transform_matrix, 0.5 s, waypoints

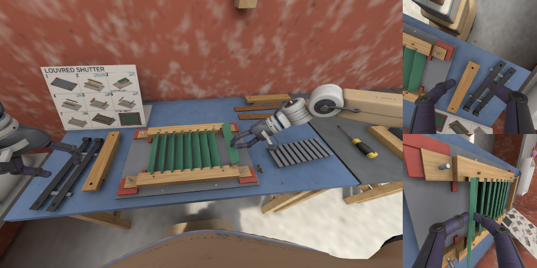R 397 -175 86, 3 70 -71, 1 71 70, 1, tips 0 -7 145, 0 11 146. L 307 361 188, 0 0 -100, -43 90 0, 53, tips 0 35 146, 0 -35 146. Base. Camera 98 -7 530, 64 -7 -76, -10 -99 0
right matrix: -1.000 0.009 0.026 0.397 0.025 0.714 0.700 -0.175 -0.012 0.700 -0.714 0.086; gripper: 0.001; thumb: 0.000 -0.007 0.145; index: 0.000 0.011 0.146
left matrix: -0.903 -0.429 -0.002 0.307 -0.429 0.903 -0.003 0.361 0.004 -0.002 -1.000 0.188; gripper: 0.053; thumb: 0.000 0.035 0.146; index: 0.000 -0.035 0.146
base: 0.000 0.000 0.000

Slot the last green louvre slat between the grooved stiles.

right matrix: -1.000 0.010 0.029 0.397 0.027 0.711 0.702 -0.175 -0.014 0.703 -0.711 0.081; gripper: 0.000; thumb: 0.000 0.014 0.133; index: 0.000 -0.024 0.124
left matrix: -0.903 -0.429 -0.003 0.307 -0.429 0.903 -0.003 0.360 0.004 -0.002 -1.000 0.188; gripper: 0.054; index: 0.000 -0.036 0.146
base: 0.000 0.000 0.002
